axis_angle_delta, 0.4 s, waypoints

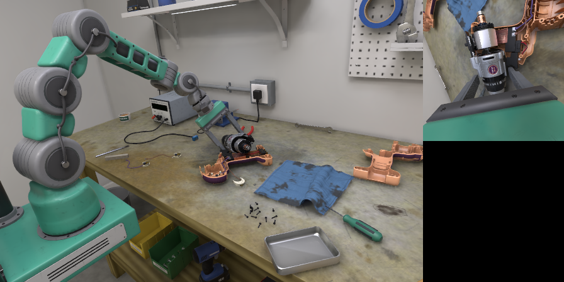R 615 -71 48, 33 -43 -84, -84 27 -47, 79. Camera -75 -694 466, 63 67 -40, 69 -72 -11

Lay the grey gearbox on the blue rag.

position: 0.2 -0.6 -0.7; rotation: 0.23 -0.84 0.49 0.2
